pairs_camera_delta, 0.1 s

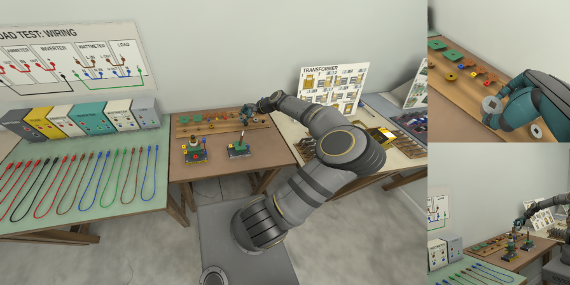R 146 -123 732, -38 63 67, -24 -77 59, 16, tips 13 20 104, 13 58 105, 5 38 53. Base. Head -10 52. Camera 613, 0 -61 -79

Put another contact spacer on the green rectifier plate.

position x=-5 y=+19 z=-70 rotation rx=-0.5 ry=-2.2 rz=-2.8 grip=-15 thumb thumb_x=+1 thumb_y=+11 thumb_z=-2 index index_x=+1 index_y=-10 index_z=-2 middle middle_x=+0 middle_y=+0 middle_z=+0 | base forward=+0 left=+0 turn_left=+0.0
